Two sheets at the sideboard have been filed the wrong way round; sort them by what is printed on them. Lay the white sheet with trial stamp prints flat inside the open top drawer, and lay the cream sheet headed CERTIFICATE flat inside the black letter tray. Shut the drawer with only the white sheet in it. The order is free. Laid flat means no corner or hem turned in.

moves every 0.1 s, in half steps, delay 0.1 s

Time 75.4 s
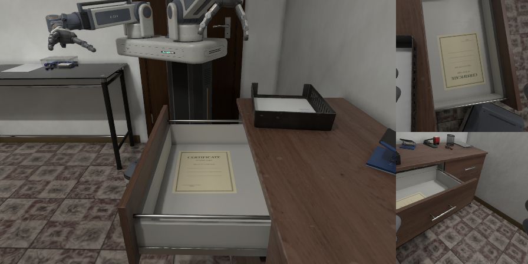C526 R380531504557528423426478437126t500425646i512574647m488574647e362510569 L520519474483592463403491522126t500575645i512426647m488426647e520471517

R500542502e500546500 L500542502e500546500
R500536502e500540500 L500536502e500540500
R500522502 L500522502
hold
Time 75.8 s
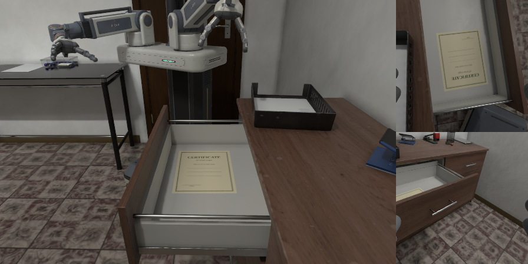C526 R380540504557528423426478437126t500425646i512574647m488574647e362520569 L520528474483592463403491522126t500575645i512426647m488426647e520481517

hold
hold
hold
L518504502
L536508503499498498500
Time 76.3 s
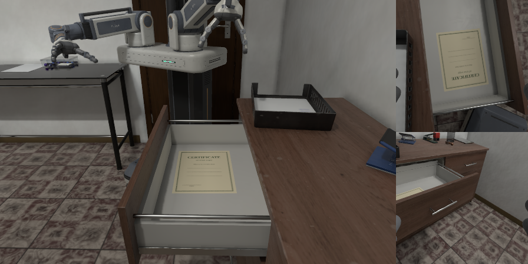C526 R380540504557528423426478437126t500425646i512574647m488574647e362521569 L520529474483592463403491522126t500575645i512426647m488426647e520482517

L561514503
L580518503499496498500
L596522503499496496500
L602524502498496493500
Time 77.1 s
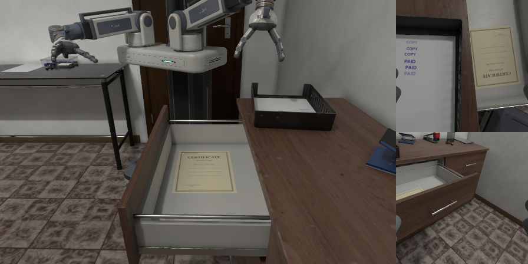C526 R380540504557528423426478437126t500425646i512574647m488574647e362521569 L554537475489591461402495518126t500575645i512426647m488426647e545488517

L596522503497496495500
L588520503497496495500
L569516503
L547510503501498496500
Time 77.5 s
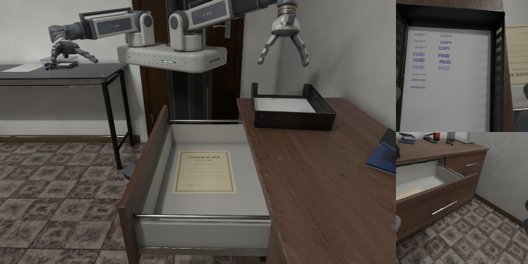C526 R380540504557528423426478437126t500425646i512574647m488574647e362521569 L574543475493591459401499515126t500575645i512426647m488426647e561492517

L524504502
hold
hold
hold
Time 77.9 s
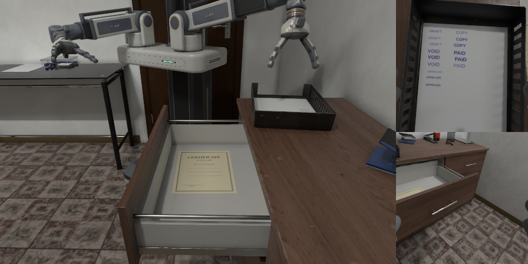C526 R380540504557528423426478437126t500425646i512574647m488574647e362521569 L581544475494591460401500514126t500575645i512426647m488426647e566493516

hold
L498496501
L498494501
hold
hold
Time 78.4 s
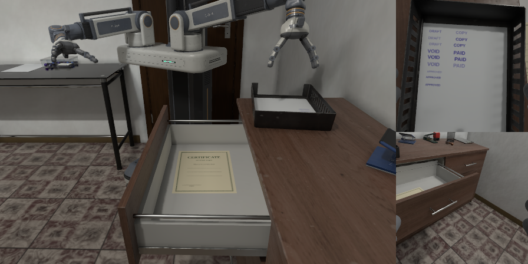C526 R380540504557528423426478437126t500425646i512574647m488574647e362521569 L581544475494591460401500514126t500575645i512426647m488426647e566493516

hold
L498512501506500499500
L498532501513500499500
L498554500521500497500
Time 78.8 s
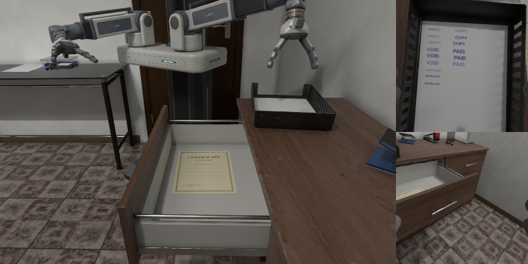C526 R380540504557528423426478437126t500425646i512574647m488574647e362521569 L580546475495593462401500514126t500575645i512426647m488426647e566493516

L496572499530500495500
L494584499534500494500
L496588501536500494500
L498584501530500495500
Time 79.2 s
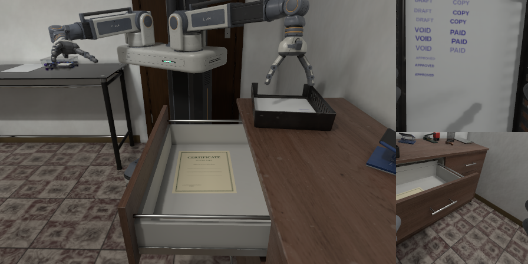C526 R380540504557529423426478437126t500425646i512574647m488574647e362521569 L580562476498599483401500514126t500575645i512426647m488426647e564502506

L496576501523500497500
L498564501515500498500
L498554501509500498500
L500542502504500499500
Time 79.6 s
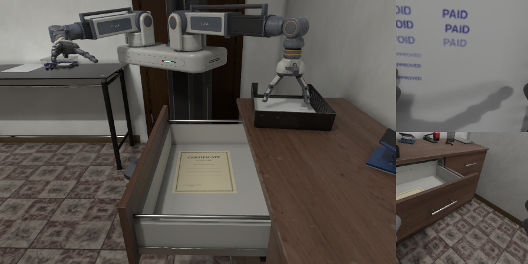C526 R380540504557529423426478437126t500425646i512574647m488574647e362521569 L580577476500600498401500514126t500575645i512426647m488426647e564515496

L500530500
L500516500
hold
hold
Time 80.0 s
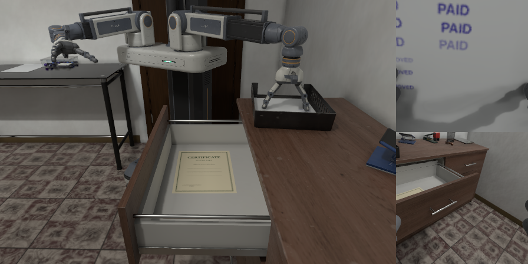C526 R380540504557528423426478437126t500425646i512574647m488574647e362521569 L580583476500600500401500514126t500575645i512426646m488426646e563520495

Lt500496500i500505500m500505500
Lt500488500i500512500m500512500
L498504501t500487500i500513500m500513500
Lt500487501i500513501m500513501
Lt500490501i500514501m500514501
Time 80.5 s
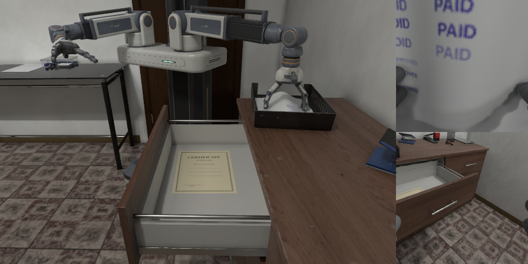C526 R380540504557528423426478437126t500425646i512574647m488574647e362521569 L579583476500600500401500514115t500567645i512435646m488435646e563520495

L500504500t500491501i500514501m500514501
Lt500492501i500513501m500514501
Lt500492500i500513500m500513500
Lt500492500i500513500m500513500
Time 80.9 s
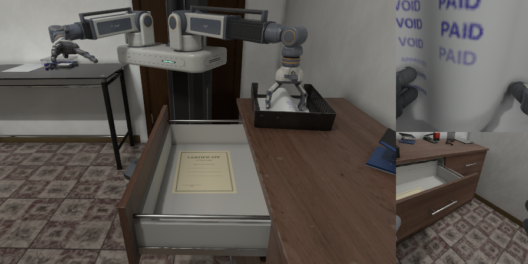C526 R380540504557528423426478437126t500425646i512574647m488574647e362521569 L580583476501600500401501514097t500560645i512446646m488446646e563520495

Lt500491500i500513500m500513500
Lt500491500i500513500m500513500
Lt500490501i500513501m500513501
Lt500490501i500513501m500513501
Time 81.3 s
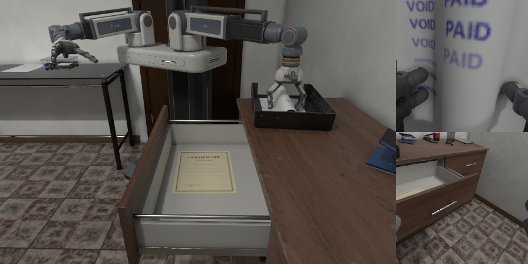C526 R380540504557528423426478437126t500425646i512574647m488574647e362521569 L580583476501600500401501514076t500552645i512459646m488458646e563520495

Lt500490500i500511500m500511500
Lt500490500i500505500m500505500
Lt500490500i500505500m500505500
Lt500488500
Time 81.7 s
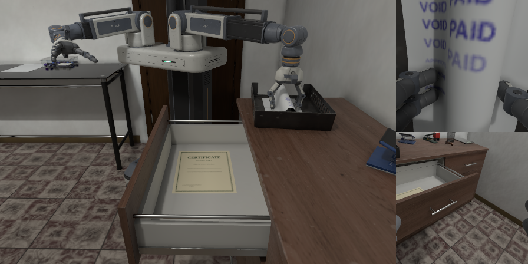C526 R380540504557528423426478437126t500425646i512574647m488574647e362521569 L579583476501600500401501514058t500542646i512468646m488468646e563520495

Lt500499500i500501501m500500501
Lt500494499i500506500m500505500
Lt500488497i500511498m500511498
Lt500484497i500513498m500513498
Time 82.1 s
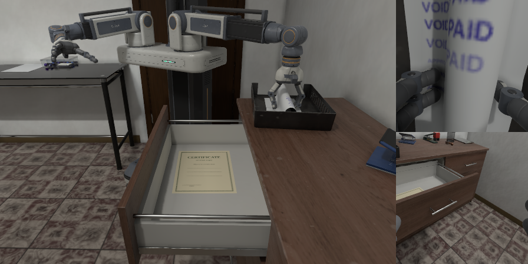C526 R380540504557528423426478437126t500425646i512574647m488574647e362521569 L580583476501600500401501514048t500536645i512471646m488471646e563520495

Lt500486497i500512498m500512498
Lt500492499i500508499
Lt500498501i500504501m500504501
L500500502t500501501
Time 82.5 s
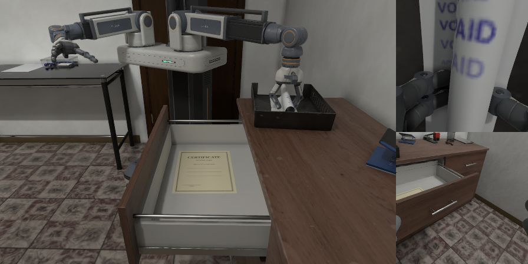C526 R380540504557528423426478437126t500425646i512574647m488574647e362521569 L579584476500600500401500514020t500521642i512484644m488484644e563521495

L500498502t500503502i500500502m500500502
L500498500
L500494500
L500488502
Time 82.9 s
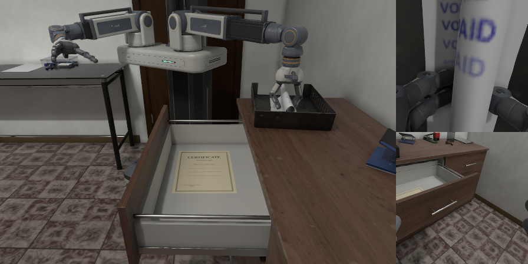C526 R380540504557528423426478437126t500425646i512574647m488574647e362521569 L580583476500600500401500514022t500523644i512485645m488485645e563520495

L498484501t500501501m500499501
L498480501
L500480500
L500482500
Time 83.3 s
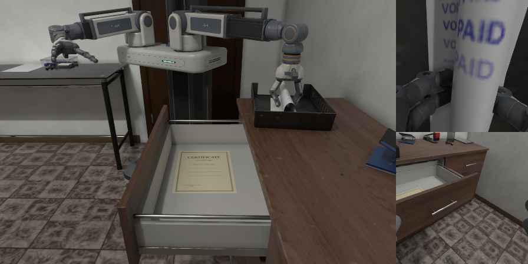C526 R380540504557528423426478437126t500425646i512574647m488574647e362521569 L579580476500600500401500514024t500525645i512484646m488483646e563518495

L500482502
L500482502
L500484502
L500486502
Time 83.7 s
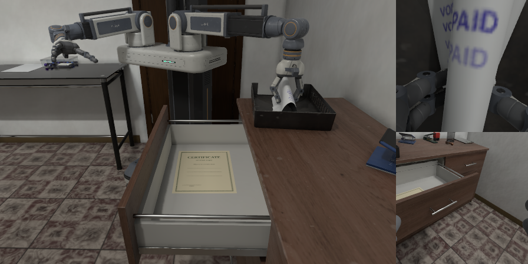C526 R380540504557528423426478437126t500425646i512574647m488574647e362521569 L579577476500600500401500514024t500525645i512484646m488483646e563515495

L500486502
L500488500
L500488500
L500488502
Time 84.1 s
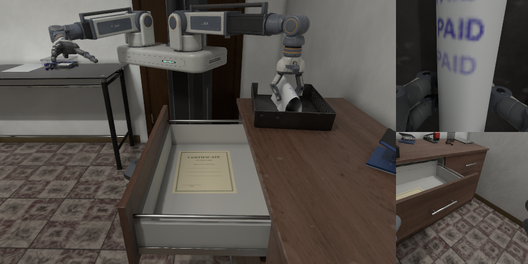C526 R380540504557528423426478437126t500425646i512574647m488574647e362521569 L579575476500600500401500514024t500525645i512484646m488483646e563513495

L500486502
L500486502
L500480502496500501500
L500470502489500502500
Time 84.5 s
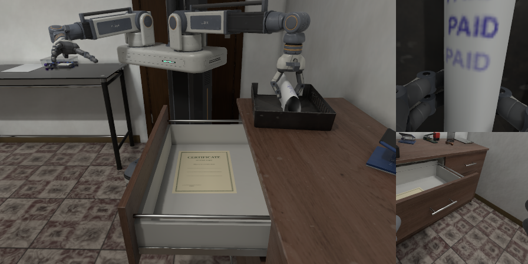C526 R380540504557528423426478437126t500425646i512574647m488574647e362521569 L579572476500600500401500514024t500525645i512484646m488483646e563511495

L499454504481500502500
L501442504474500504500
L501432506470500505500
L501428504468500505500
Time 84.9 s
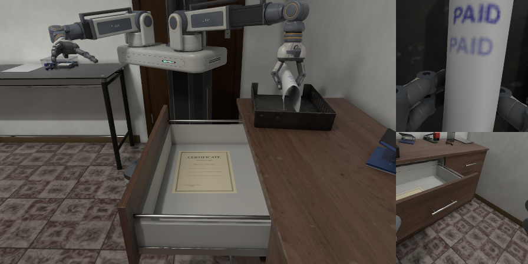C526 R380540504557528423426478437126t500425646i512574647m488574647e362521569 L580563476498599485401500514024t500525645i512484646m488483646e564505502

L499430504470500505500
L499436504472500504500
L501450504477500503500
L499466504483500502500
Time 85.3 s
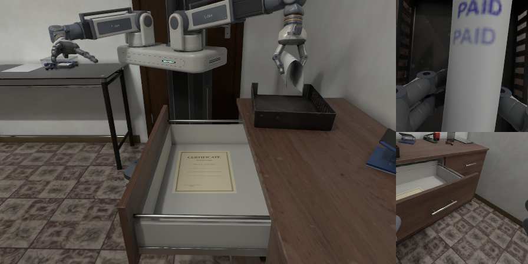C526 R380540504557528423426478437126t500425646i512574647m488574647e362521569 L579549476495593464401500514024t500525645i512484646m488483646e564496514

L500480502
hold
hold
hold
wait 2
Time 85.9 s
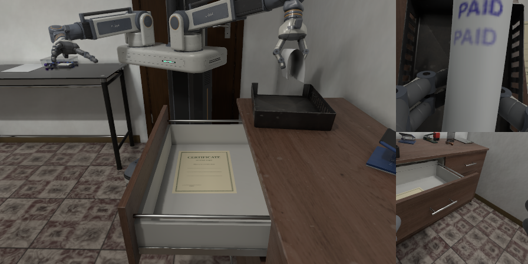C526 R380540504557528423426478437126t500425646i512574647m488574647e362521569 L580545476494591460401500514024t500525645i512484646m488483646e564494517

L500500502
hold
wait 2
L484498490
L467498475500498500500
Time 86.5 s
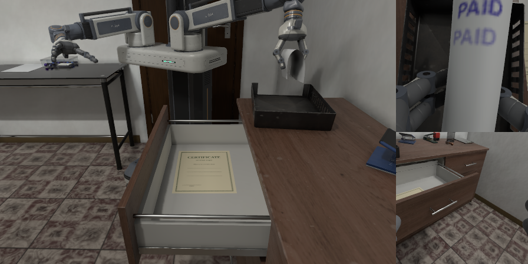C526 R380540504557528423426478437126t500425646i512574647m488574647e362521569 L580546476494591460401500514024t500525645i512484646m488483646e564494517

L444498458
L425500445500496500500
L413500435
L409500433498496501500
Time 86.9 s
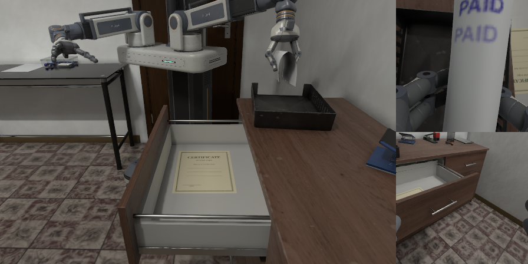C526 R380540504557529423426478437126t500425646i512574647m488574647e362521569 L569546468495591460401500512024t500525645i512484646m488483646e555494511

L409500433498496501500
L409500433500496500500
L409498433500496500500
L408498432
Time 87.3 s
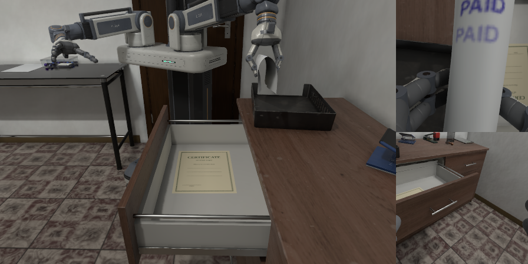C526 R380540504557529423426478437126t500425646i512574647m488574647e362521569 L550547453496591460400500510024t500525645i512484646m488483646e539495499

L409500433500498502500
L409504433500496502500
L412512431
L416522432498496500500
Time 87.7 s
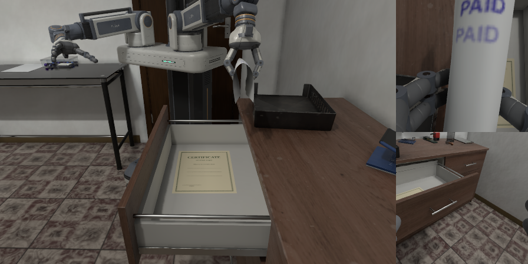C526 R380540504557529423426478437126t500425646i512574647m488574647e362521569 L531547438497591460400500507024t500525645i512484646m488483646e524495486

L422536433
L428552439500498500500
L443568445500498500500
L459582451
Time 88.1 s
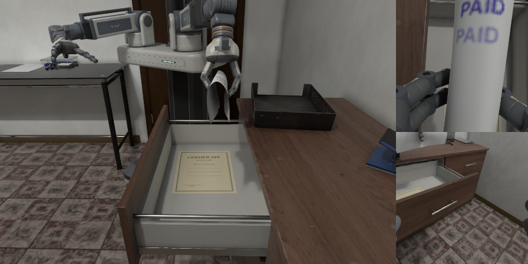C526 R380540504557529423426478437126t500425646i512574647m488574647e362521569 L514555424498591459400500505024t500525645i512484646m488483646e510502473

L473592460500498502500
L483598469
L492602475
L497602479498500500500
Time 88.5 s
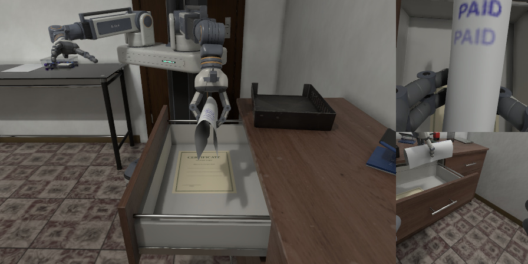C526 R380540504557529423426478437126t500425646i512574647m488574647e362521569 L507575415498592460400500504024t500525645i512484646m488483646e505518464

L501602480
L500600482
L500594484
L499584487
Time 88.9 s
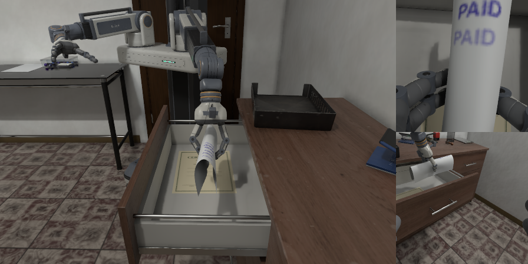C526 R380540504557529423426478437126t500425646i512574647m488574647e362521569 L507597410499591459400500504024t500525645i512484646m488483646e504537460

L500574492
L499566494
L499556496
L499548496
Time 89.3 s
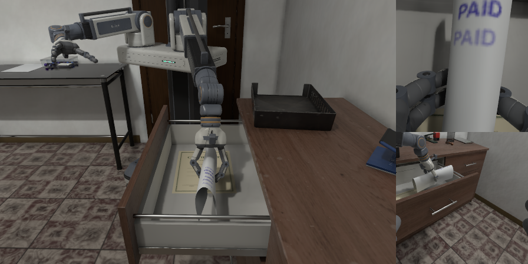C526 R380540504557529423426478437126t500425646i512574647m488574647e362521569 L507615408498591459400500504024t500525645i512484646m488483646e504551456

L500544498
L500536498
L500520500
hold
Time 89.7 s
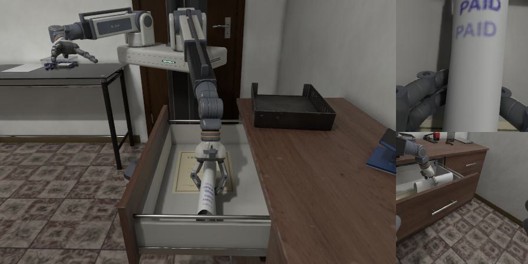C526 R380540504557529423426478437126t500425646i512574647m488574647e362521569 L507625407498591459400500504024t500525645i512484646m488483646e505560455

L500498502
hold
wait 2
L500500502t500501501i500498501m500499501
L500506502t500514504i500484505m500485504
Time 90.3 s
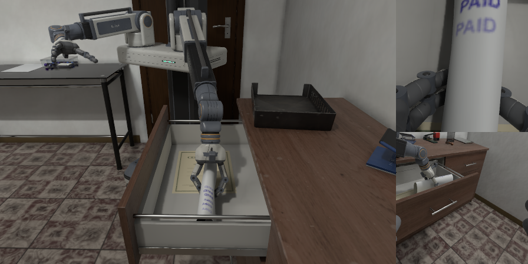C526 R380540504557528423426478437126t500425646i512574647m488574647e362521569 L507626407498591459400500504024t500525645i512484646m488483646e504561455

L500508500t500536504i500462505m500465504
L502506500t500543500i500452500m500448499
L501504502t500536496i500457496m500458497
L500504502m500473495
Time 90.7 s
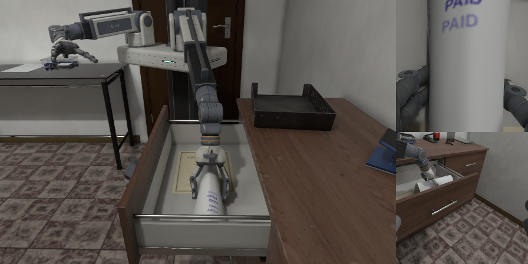C526 R380540504557528423426478437126t500425646i512574647m488574647e362521569 L507627407498591459400500504086t500555650i512452652m488453651e505562455

Lt500509497
L500496502
L501480506
L502460511
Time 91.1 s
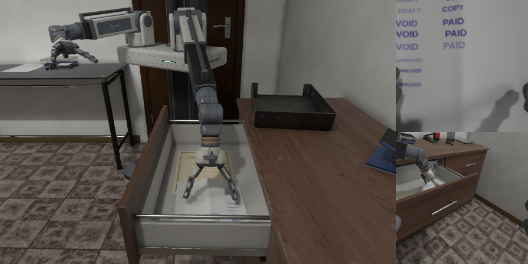C526 R380540504557528423426478437126t500425646i512574647m488574647e362521569 L507628407498591459400500504126t500574646i512427647m488426647e504563455

L501434521
L500416533
L498408551
L496412567
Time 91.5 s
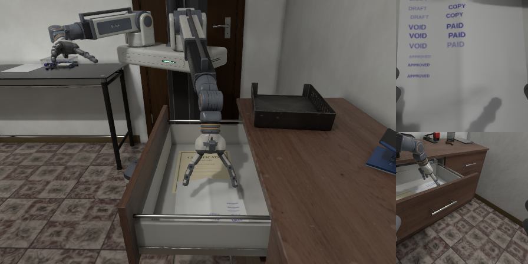C526 R380540504557528423426478437126t500425646i512574647m488574647e362521569 L507616411498591459400500504126t500575645i512427647m488426647e504553460

L496426583
L496442594
L494460601500498500500
L493472605
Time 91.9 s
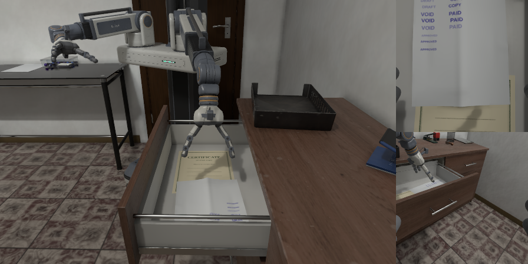C526 R380540504557528423426478437126t500425646i512574647m488574647e362521569 L506601427499591459400500504126t500575645i512427647m488426647e503539477

L491478605
L493482597
L494486577
L495490552
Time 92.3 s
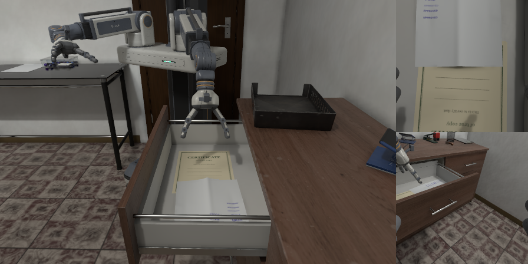C526 R380540504557528423426478437126t500425646i512574647m488574647e362521569 L504596449499591458400500503126t500575645i512427647m488426647e501534498

L498494526
hold
hold
L500498500
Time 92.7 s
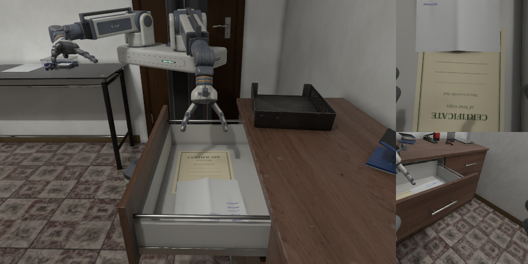C526 R380540504557528423426478437126t500425646i512574647m488574647e362521569 L504595456499591459400500503126t500575645i512427647m488426647e500533505

L500500502502498500500
L500514502506498499500
L500530500515500499500
L500552498523502499500
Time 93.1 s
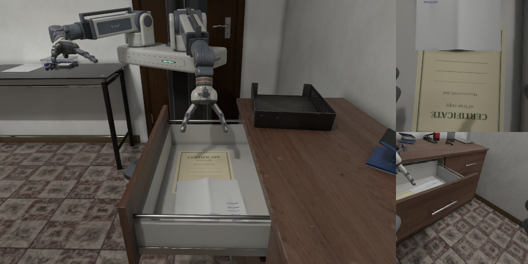C526 R380540504557528423426478437126t500425646i512574647m488574647e362521569 L504596456499592461400500502126t500575645i512427647m488426647e500534504

L500572498531500499500
L500584500535500500500
L500586498535500500500
L500584498529500499500
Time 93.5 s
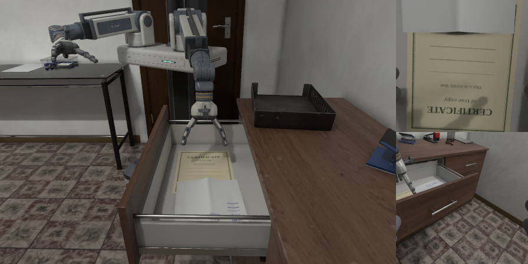C526 R380540504557529423426478437126t500425646i512574647m488574647e362521569 L504611456499598480400500502126t500575645i512427647m488426647e501543492

L498578500523500497500
L500566502516500500500
L500552502510500500500
L500540500
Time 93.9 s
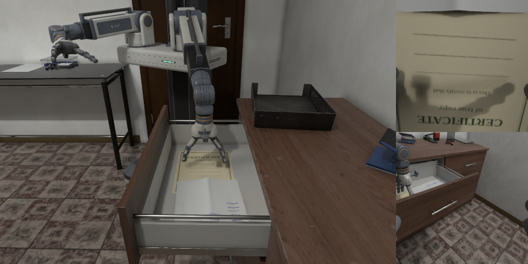C526 R380540504557529423426478437126t500425646i512574647m488574647e362521569 L504628456500600498400500502126t500575645i512427647m488426647e501557480

L500530500
L500518502
hold
hold
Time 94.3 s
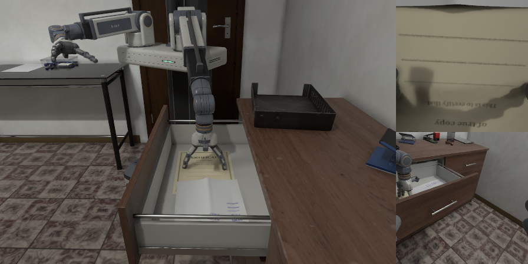C526 R380540504557528423426478437126t500425646i512574647m488574647e362521569 L503634456501600500400501502126t500575645i512426647m488425646e500562479

Lt500495500i500505500m500505500
Lt500487500i500512500m500513500
Li500513501
Lt500486501i500514501m500515501
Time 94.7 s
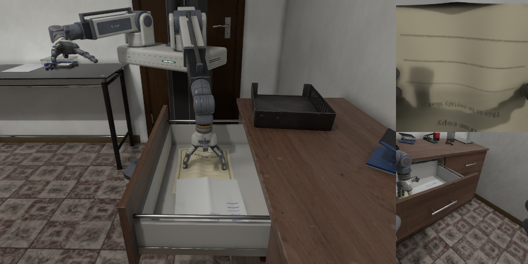C526 R380540504557528423426478437126t500425646i512574647m488574647e362521569 L504634456501600500400501502124t500571644i512430646m488430645e500563479

Lt500489501i500514501m500515501
Lt500491501i500514501m500515501
Lt500492501i500514501m500515501
Lt500492501i500514501m500515501
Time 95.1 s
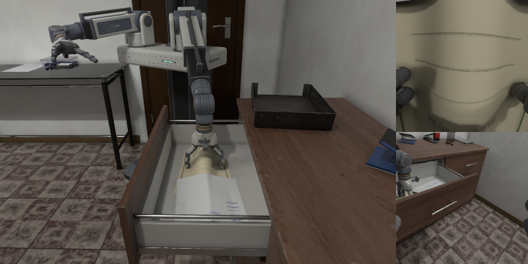C526 R380540504557528423426478437126t500425646i512574647m488574647e362521569 L504634456501600500400501502103t500562645i512441646m488442646e500562479

Lt500492501i500514501m500515501
Lt500491501i500514501m500514501
Lt500491501i500513501m500514501
Lt500490500i500513500m500513500
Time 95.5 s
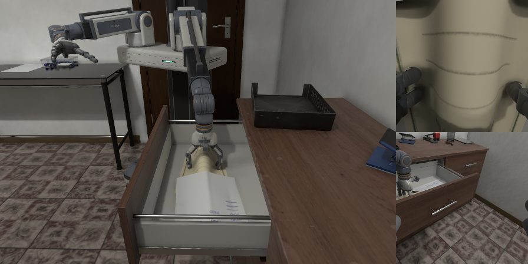C526 R380540504557528423426478437126t500425646i512574647m488574647e362521569 L504634456501600500400501502086t500556646i512451646m488453646e500562479

Lt500490500i500512500m500513500
Lt500490500i500512500m500512500
Lt500490500i500512501m500511501
Lt500490500i500511501m500505501
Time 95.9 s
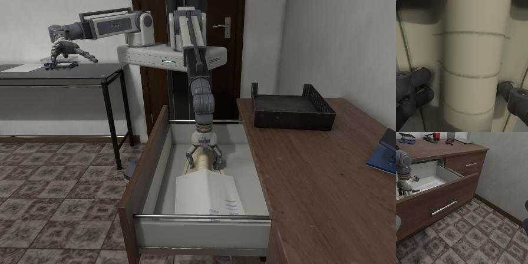C526 R380540504557528423426478437126t500425646i512574647m488574647e362521569 L504634456501600500400501502069t500548646i512460646m488463646e500562479

Lt500490500i500505501m500505501
Lt500488500i500505500m500505500
Lt500497500m500504500
Lt500492499i500510499m500509499
